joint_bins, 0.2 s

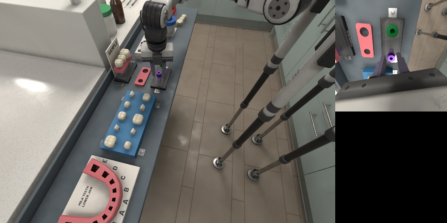R joints 27 84 -86 120 87 -96 -21, 597 227 932, 0 1 -100, -92 -40 0, 30. Torso joints 673. Base. Camera 378 669 1403, 21 -50 -84, -93 -37 -1

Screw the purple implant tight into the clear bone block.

128 128 128 128 128 128 44 69 128 128 128 128
